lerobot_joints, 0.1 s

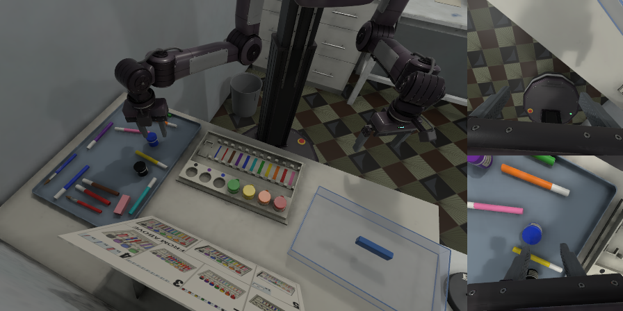R joints 3 1 59 99 -7 -102 -48, 286 -552 77, 0 0 -100, 8 100 0, 47. L joints 1 -6 -12 103 -22 -106 33, 433 94 98, 0 0 -100, 0 -100 0, 110. Torso joints 829. Base. Camera 813 -396 670, -57 10 -82, 14 99 2
{"right_j1.pos": 2.9, "right_j2.pos": 1.4, "right_j3.pos": 59.3, "right_j4.pos": 99.4, "right_j5.pos": -6.9, "right_j6.pos": -102.3, "right_j7.pos": -48.2, "right_grip.pos": 43, "left_j1.pos": 1.0, "left_j2.pos": -6.4, "left_j3.pos": -11.7, "left_j4.pos": 102.7, "left_j5.pos": -22.3, "left_j6.pos": -106.2, "left_j7.pos": 33.4, "left_grip.pos": 100, "t1.pos": 829.4, "forward.pos": 0.0, "left.pos": 0.0, "turn_left.pos": 0.0}

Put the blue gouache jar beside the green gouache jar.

{"right_j1.pos": 2.9, "right_j2.pos": 2.8, "right_j3.pos": 61.7, "right_j4.pos": 98.1, "right_j5.pos": -5.5, "right_j6.pos": -102.0, "right_j7.pos": -46.9, "right_grip.pos": 43, "left_j1.pos": 1.0, "left_j2.pos": -6.4, "left_j3.pos": -11.6, "left_j4.pos": 102.7, "left_j5.pos": -22.3, "left_j6.pos": -106.2, "left_j7.pos": 33.3, "left_grip.pos": 100, "t1.pos": 829.3, "forward.pos": 0.0, "left.pos": 0.0, "turn_left.pos": 0.0}
